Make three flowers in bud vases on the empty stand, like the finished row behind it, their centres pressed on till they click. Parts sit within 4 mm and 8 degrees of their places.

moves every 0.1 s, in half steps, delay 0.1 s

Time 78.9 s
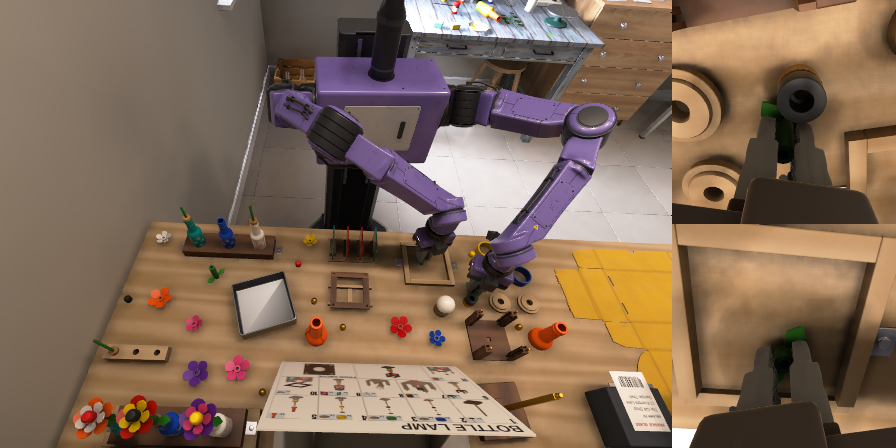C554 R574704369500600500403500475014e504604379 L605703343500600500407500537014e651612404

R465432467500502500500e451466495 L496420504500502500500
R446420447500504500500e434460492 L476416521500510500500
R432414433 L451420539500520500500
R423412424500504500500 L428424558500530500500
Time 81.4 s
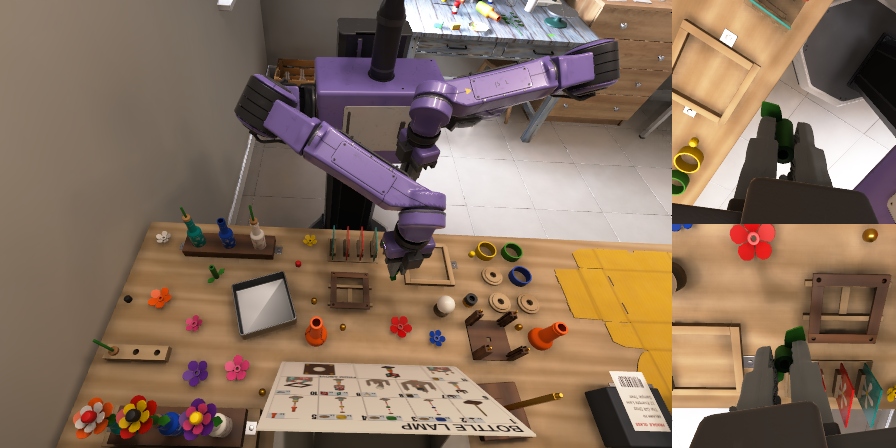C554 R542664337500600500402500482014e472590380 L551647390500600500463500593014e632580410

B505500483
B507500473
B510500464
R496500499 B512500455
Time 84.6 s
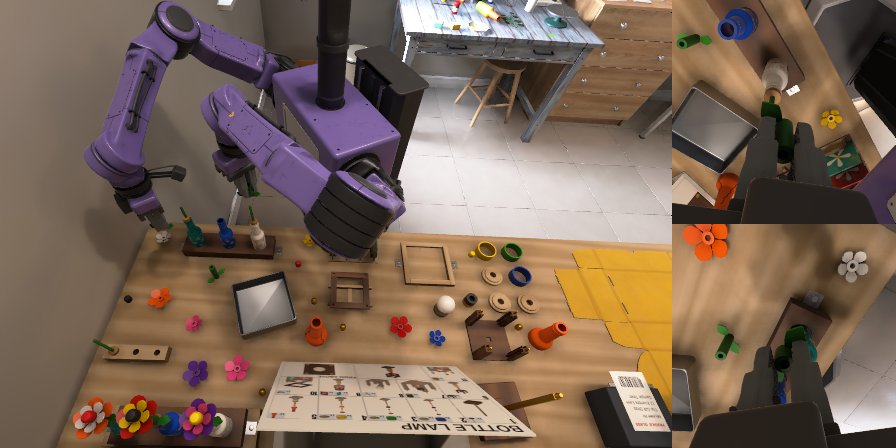C554 R403664364500600500443500582014e413590445 L455647378500600500569500573014e507580313

hold
hold
L503506483 B500500500
L502512470500498500500
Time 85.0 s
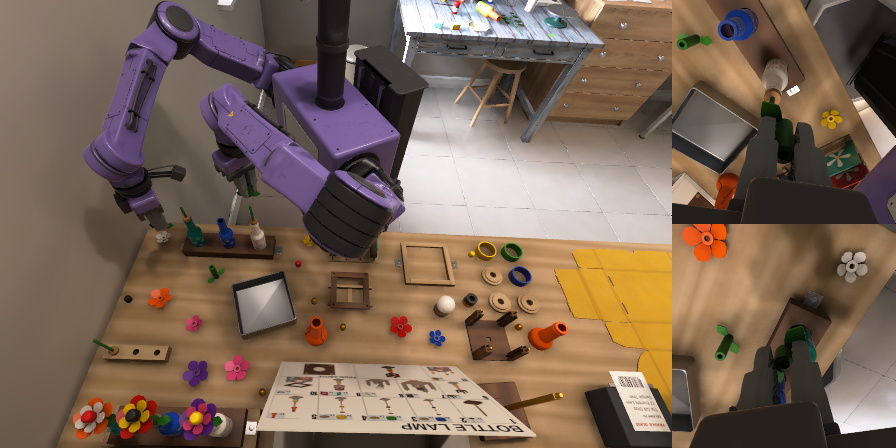C554 R403664364500600500443500582014e413590445 L455647378500600500569500573014e507580313

L503518469
L502518479
L502518490
L500516497
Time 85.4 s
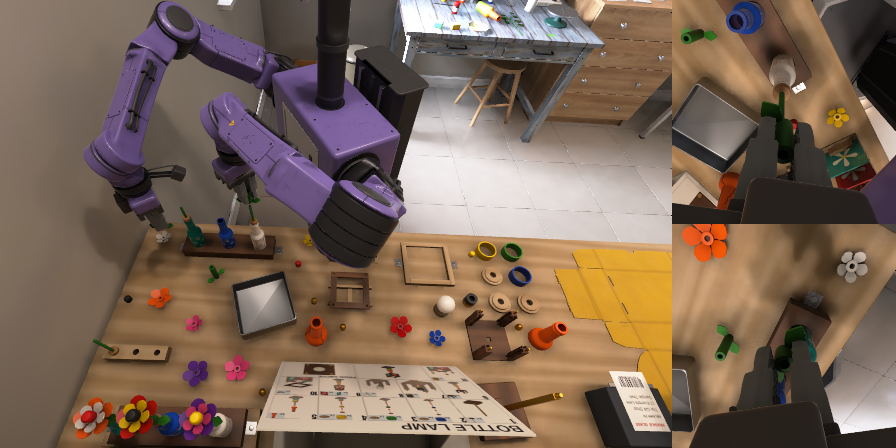C554 R403664364500600500443500582014e413590445 L455649374500600500568500573014e509582310

L500516500
L500518500
L500524500
L501532501
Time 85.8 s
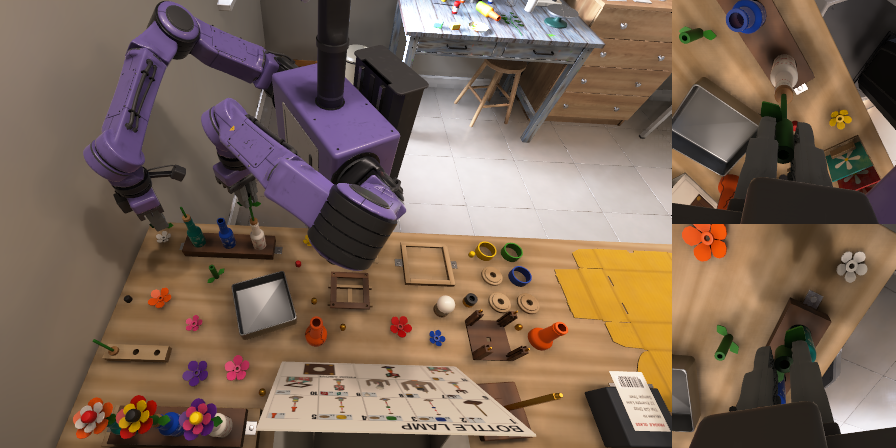C554 R403664364500600500443500582014e413590445 L455651374500600500568500573014e508583310

L501544501e482516493
L500554500
L500562500
L500562500
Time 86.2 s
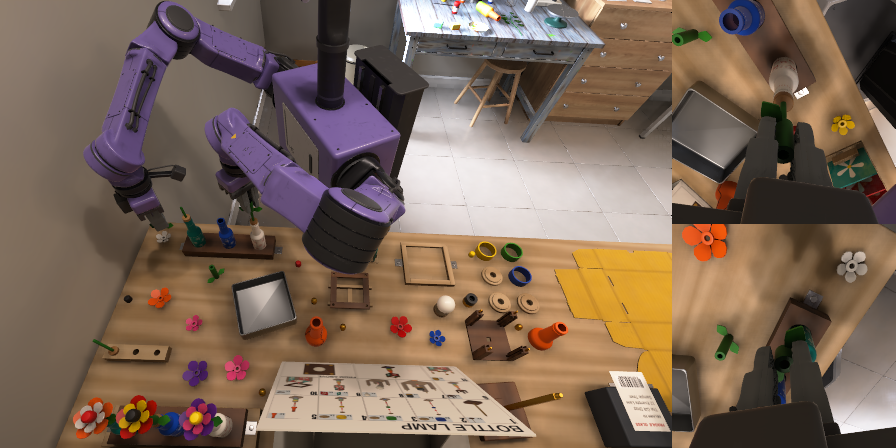C554 R403664364500600500443500582014e413590445 L455657374500600500568500573014e506585309

L500550500
L500534500500500500513
L500518500
hold
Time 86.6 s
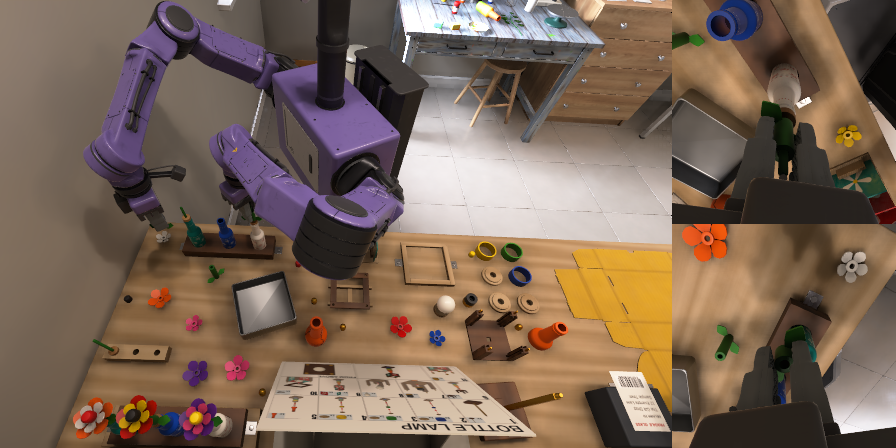C554 R403664364500600500443500582014e413590445 L455666374500600500568500573027e502587308

hold
R501498501 L500498500
R507484504 L501482501
R515468513 L500462500
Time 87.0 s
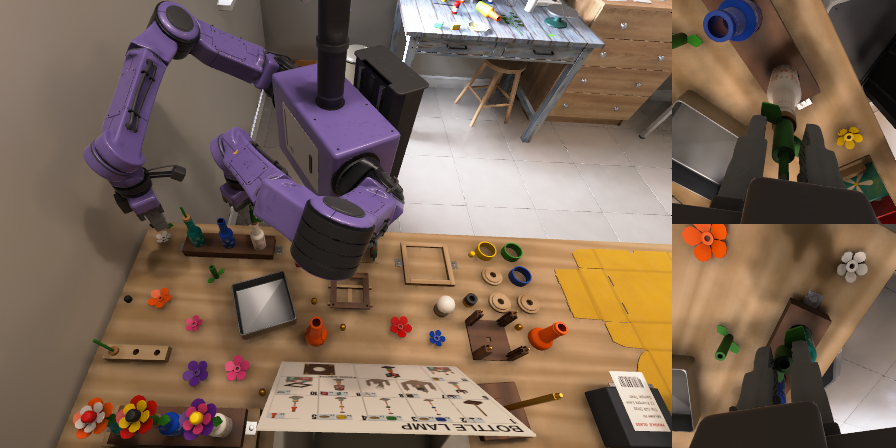C554 R403664364500600500443500582014e413590445 L455667373500600500568500573027e502587308

R531450523 L500436500e525484503
R545440535 L500418497500498500500e533482502
R550446540 L493416473500488500500
R549460539 L484428446500474500540
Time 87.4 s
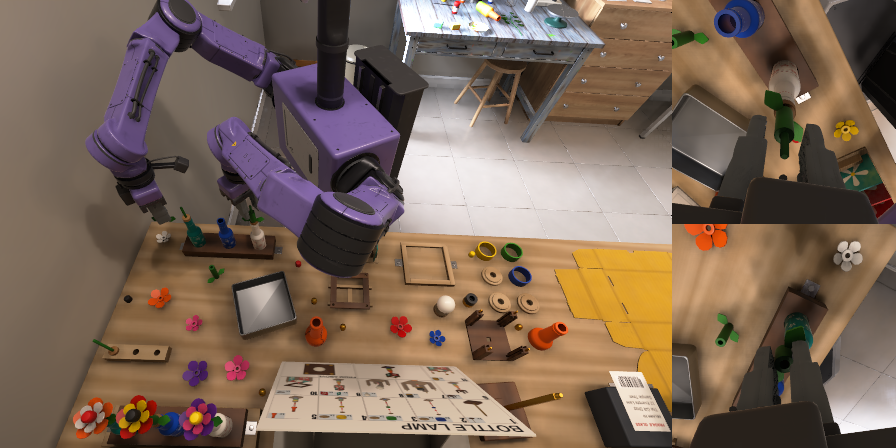C554 R406658367500600500443500582014e415586449 L455659373500600500568500573027e505585309

R534478529 L474456416500460500500
R520490514 L469488396500452500500
L465522386500446500500e536530468
L465548384500444500500e527538465
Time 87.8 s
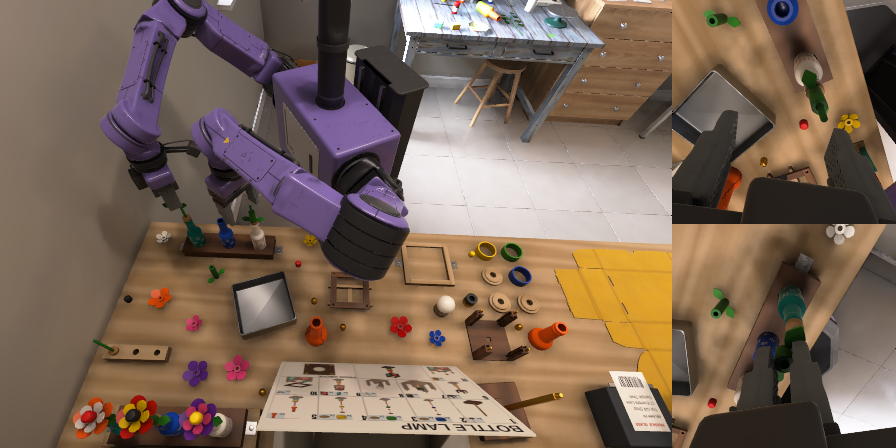C554 R412653371500600500443500582014e417582454 L453651366500600500558500582067e513585306

L464564382497444500500e519544465
L465574384497444500500
L465578381497444500500
L465578381499444501500
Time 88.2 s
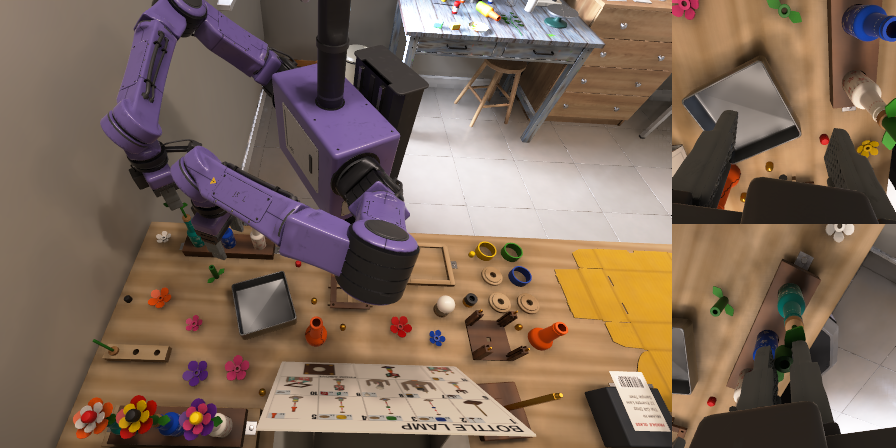C554 R413653372500600500443500582014e417581454 L447658346500600501529499596067e517591301

L465578381499444501500
L465580381500444500500
L464580382499444499500e489538480
L464580382497444500500e483540483
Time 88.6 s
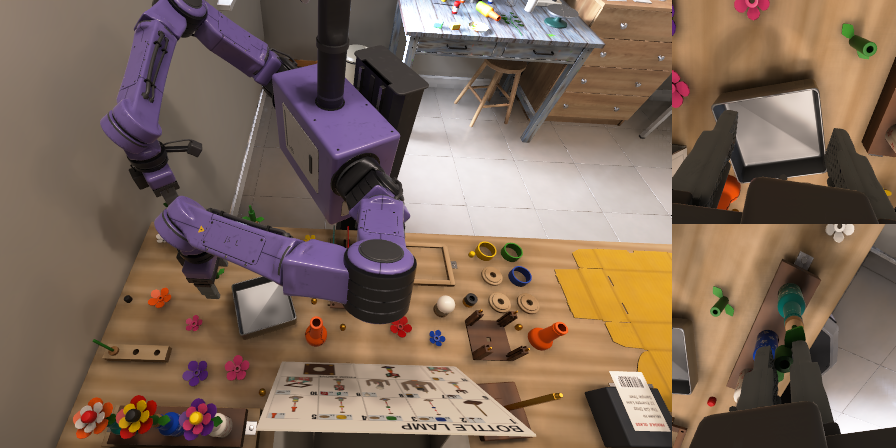C554 R413653372500600500443500582014e417582454 L442668331500600501504499600067e517597298

L464580382497444500500
L465580381499444501500
L464578382499444501500
L465576384499444501500
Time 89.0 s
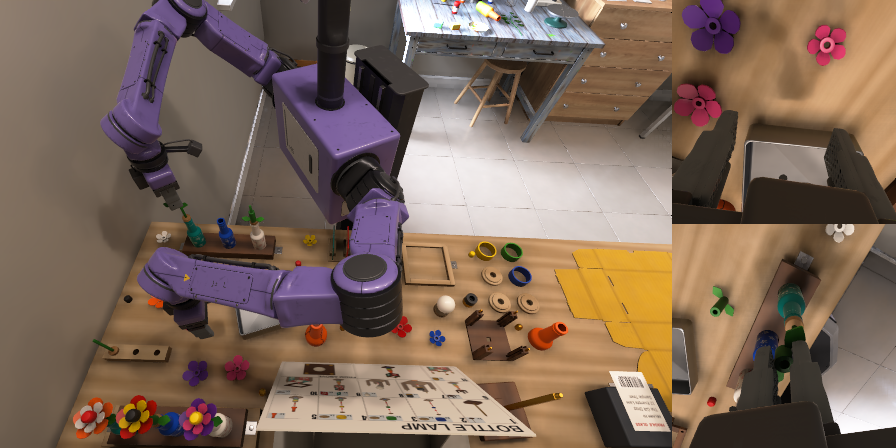C554 R413653372500600500443500582014e417581454 L436680313501600500475500597067e514602295

L468568398499450501500
L474556416499460501500
L482538445499474501500
hold
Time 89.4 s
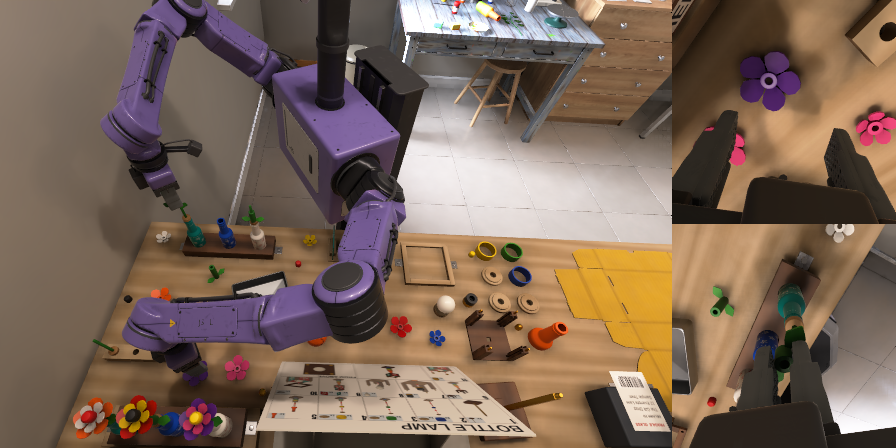C554 R412653372500600500443500582014e417581454 L431692295501600501447500585067e509607295

hold
hold
hold
hold
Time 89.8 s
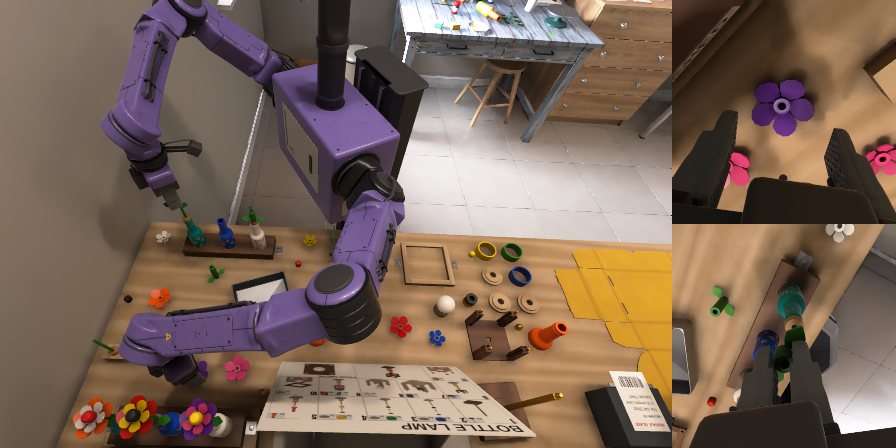C554 R413653372500600500443500582014e417582454 L430695291500600500442500581067e507608295

R501506513
R502512523 L500500500
R501518524 L499506499
R503520517e490506513 L499512499e497512497
R500518508 L497520497
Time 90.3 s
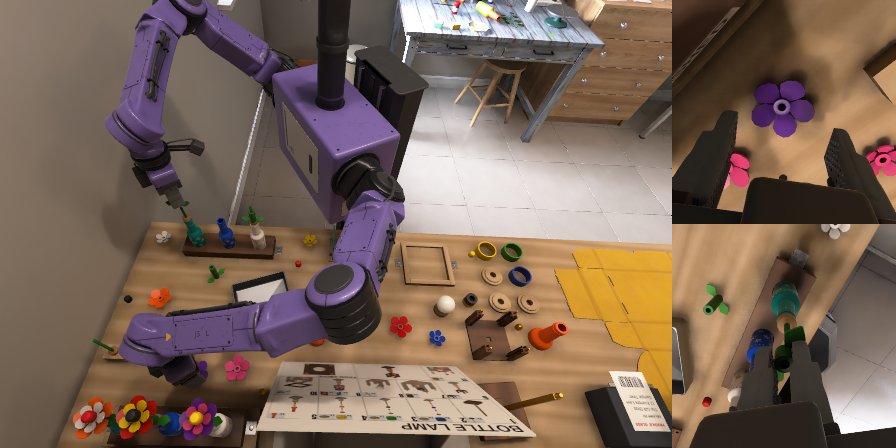C554 R413655374500600500443500582014e417581456 L430695291500600500442500581067e507608295

R500518503 L496526496500498500500
R500516500 L496528496
R500518500 L497528497
R501524501 L499528499
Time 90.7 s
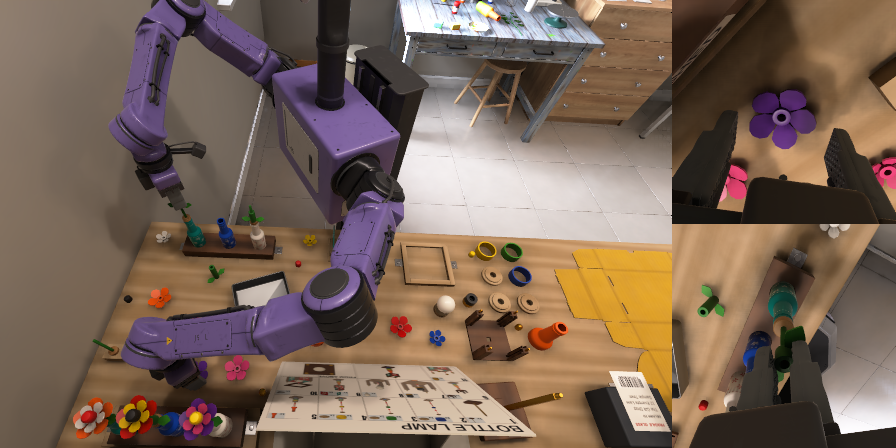C554 R413657375500600500443500582014e415582456 L429699290500600500441500581067e506610295

R500532500 L500528500
R500544500 L500530500
R500552500 L500528500
R500546500e487516493 L500522500
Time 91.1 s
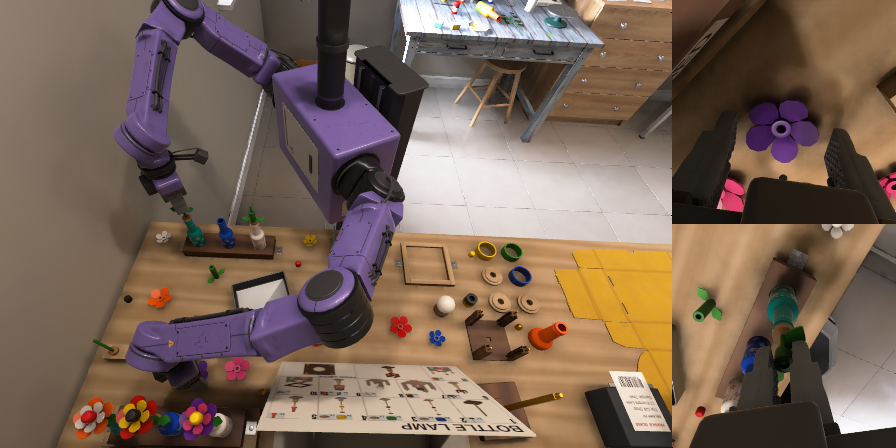C554 R413662375500600500443500582014e415584456 L429703290500600500441500581067e504612294

R500534500e490514496 L500514500
Re493510498
hold
L500500500
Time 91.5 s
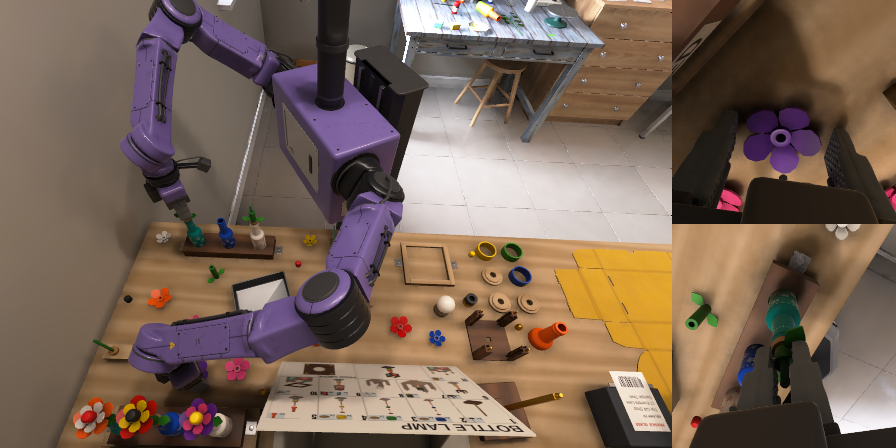C554 R413668375500600500443500582014e413586454 L429706290500600500441500581067e504613295

R500500500500500500513 L500500500499500501486
hold
hold
L500500500500500500497
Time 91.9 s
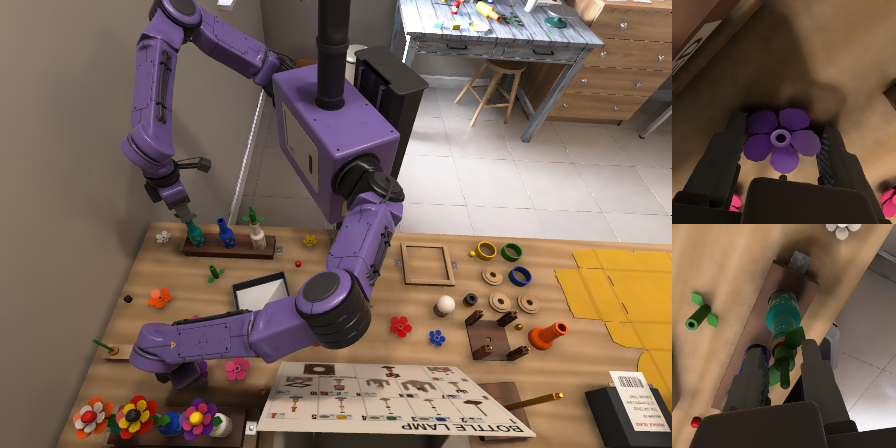C554 R413668375500600500443500582027e413586454 L429706290500600500441500581055e504613294

R501498501 L500498500
R501488501 L500486500
R501474501 L500472506
R500456500 L508454531500504500500e521478499
R499446496499500501500 L517442561500508500500e528468500
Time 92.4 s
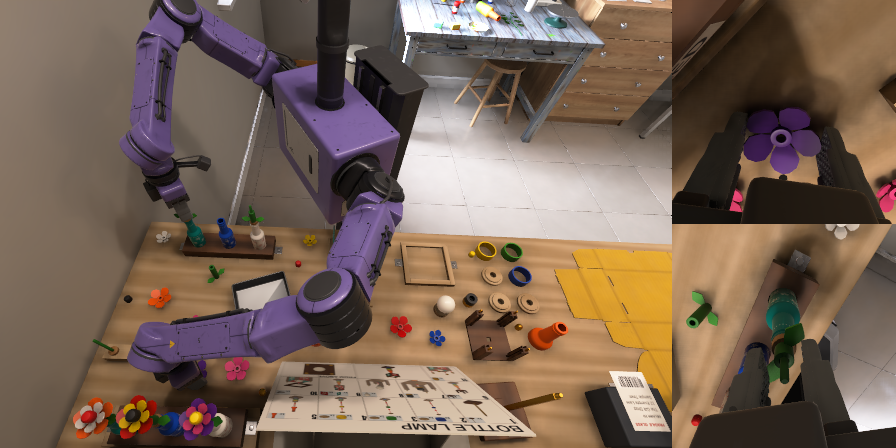C554 R413667375500600500443500582027e413585455 L429704290500600500441500581054e504612295

R486456469497494503500 L526428589500510500500e537458503
R474478439496486504540 L531422607500512500500e537452506
R463516413497480506500 L535416616500514500500e535450510
R458552402497478506500 L536416621501516499500e531448515
